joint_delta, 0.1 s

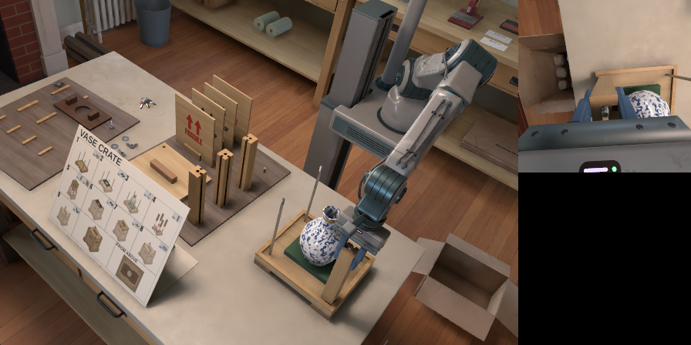R joints 56 49 -29 79 25 48 0, 225 -626 230, -1 -19 -98, -100 0 1, 34. Torso joints 607. Base. Camera 380 -1308 1095, -39 61 -70, 76 63 13

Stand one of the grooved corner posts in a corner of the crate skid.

R501502504504504489497490 B500500500
